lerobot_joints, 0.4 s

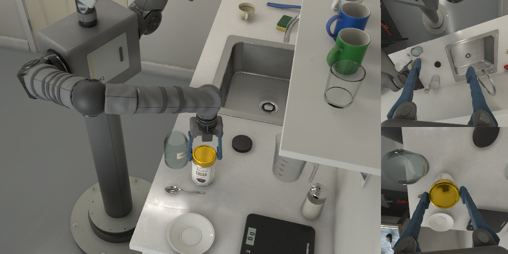R joints 117 10 -119 82 -84 87 -100, 558 -12 128, 0 0 -100, 71 71 0, 84. L joints -7 147 51 85 -94 154 156, 323 241 538, 0 0 -100, 0 100 0, 124. Camera 1121 -766 1276, -43 52 -73, 76 65 2
{"right_j1.pos": 117.0, "right_j2.pos": 10.1, "right_j3.pos": -118.7, "right_j4.pos": 81.6, "right_j5.pos": -84.3, "right_j6.pos": 86.7, "right_j7.pos": -100.2, "right_grip.pos": 67, "left_j1.pos": -6.7, "left_j2.pos": 146.7, "left_j3.pos": 51.3, "left_j4.pos": 84.8, "left_j5.pos": -93.9, "left_j6.pos": 154.2, "left_j7.pos": 156.2, "left_grip.pos": 100}

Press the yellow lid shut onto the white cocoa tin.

{"right_j1.pos": 115.3, "right_j2.pos": 10.0, "right_j3.pos": -119.3, "right_j4.pos": 82.1, "right_j5.pos": -85.1, "right_j6.pos": 85.0, "right_j7.pos": -98.8, "right_grip.pos": 56, "left_j1.pos": -6.9, "left_j2.pos": 146.7, "left_j3.pos": 51.2, "left_j4.pos": 84.7, "left_j5.pos": -93.9, "left_j6.pos": 154.1, "left_j7.pos": 156.1, "left_grip.pos": 100}
